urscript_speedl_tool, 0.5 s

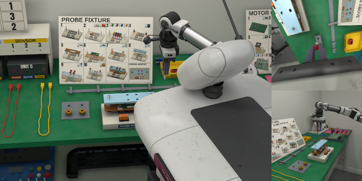R 156 1039 1550, 0 100 0, -12 0 99, 15. Camera 1205, 2 60 80, 100 -3 0

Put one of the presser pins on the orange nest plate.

speedl(in_tool([0.167, -0.065, -0.034, 0.00, 0.00, 0.00]), a=5)
rq_move(229)
